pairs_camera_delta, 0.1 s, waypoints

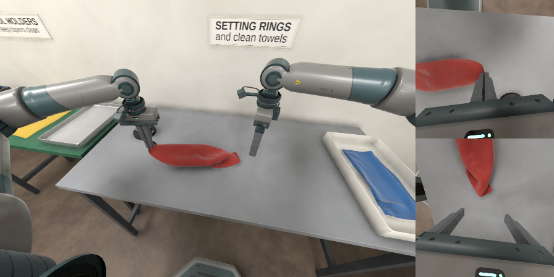R 190 12 580, 1 74 68, 37 -63 68, 120. L -245 25 614, 0 73 68, -100 2 -2, 3. Base. Camera 1350, 0 -73 -68

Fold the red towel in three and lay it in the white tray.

R: position x=-57 y=-10 z=+48 rotation rx=+0.5 ry=+4.1 rz=+4.5 | L: position x=+0 y=+0 z=+0 grip=+2 | base forward=+0 left=+0 turn_left=+0.0
